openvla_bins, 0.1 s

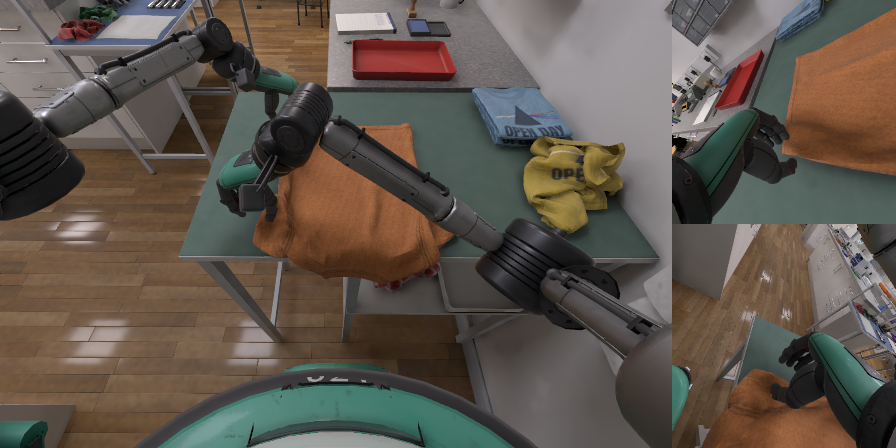R -138 -20 467, 1 56 83, -95 -25 17, 36, tips 16 23 124, 21 73 125, 4 75 125, -13 74 122, -28 76 109. L -109 -238 636, 4 54 84, -85 46 -25, 32, tips 15 -25 124, 21 -72 125, 4 -73 125, -13 -73 121, -28 -75 109. Base. Head 0 52. Camera 1340, 0 -56 -83

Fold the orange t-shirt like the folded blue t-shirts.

128 132 132 128 126 126 95 127 123 129 128 131 129 128 128 128 128 128 128 128 128 128 128 130 130 128 128 128 94 128 128 128 128 128 128 128 128 128 128 128 128 128 128 128 128 128 128 128 128
